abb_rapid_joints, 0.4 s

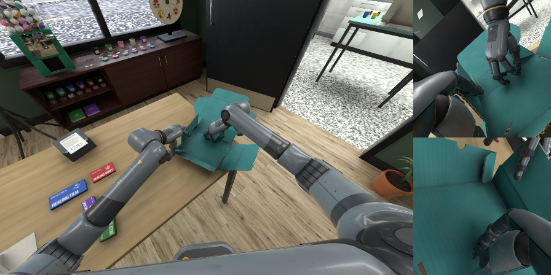R joints 37 30 -38 80 64 -68 -51, 615 -113 24, 11 -15 -98, 14 98 -13, 10, tips 26 54 118, 25 63 126, 6 98 124, -15 75 121. L joints 12 29 -33 114 23 -55 8, 557 70 88, 20 -12 -97, -78 59 -23, 96, tips 17 13 122, 29 -104 124, 6 -100 125, -18 -107 121. Torso joints 691. Base. Head -6 50. Camera 123 -6 641, 64 -6 -77, -10 -100 0
T_ROB_R: MoveAbsJ [37.3,30.2,-37.9,80.2,63.5,-68.3,-51.4], vmax, fine, tool0;
T_ROB_R: g_MoveTo 10.0;
T_ROB_R: Set_thumb [26.5,54.3,117.6];
T_ROB_R: Set_index [25.0,63.4,126.0];
T_ROB_R: Set_middle [5.6,98.3,124.3];
T_ROB_R: Set_ring [-15.1,75.4,121.3];
T_ROB_L: MoveAbsJ [11.6,28.7,-33.0,113.5,23.4,-55.1,8.1], vmax, fine, tool0;
T_ROB_L: g_MoveTo 96.0;
T_ROB_L: Set_thumb [16.6,13.3,121.6];
T_ROB_L: Set_index [28.9,-104.4,124.0];
T_ROB_L: Set_middle [5.6,-99.7,125.4];
T_ROB_L: Set_ring [-18.0,-107.2,121.2];
Set_torso [690.9];
Set_base [0.0,0.0,0.0];
Set_head [-5.6,50.4];

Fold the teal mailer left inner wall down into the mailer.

T_ROB_R: MoveAbsJ [38.0,29.3,-38.7,78.0,62.7,-67.8,-51.5], vmax, fine, tool0;
T_ROB_R: g_MoveTo 0.0;
T_ROB_R: Set_thumb [25.9,61.3,113.7];
T_ROB_R: Set_index [25.4,64.8,126.7];
T_ROB_R: Set_middle [5.6,100.5,124.9];
T_ROB_R: Set_ring [-15.1,74.5,121.2];
T_ROB_L: MoveAbsJ [18.7,37.4,-32.2,108.9,52.2,-55.0,-12.5], vmax, fine, tool0;
T_ROB_L: g_MoveTo 89.0;
T_ROB_L: Set_thumb [16.5,13.3,122.2];
T_ROB_L: Set_index [29.2,-107.9,122.6];
T_ROB_L: Set_middle [5.6,-81.0,125.8];
T_ROB_L: Set_ring [-18.4,-107.2,121.2];
Set_base [0.2,0.0,0.0];
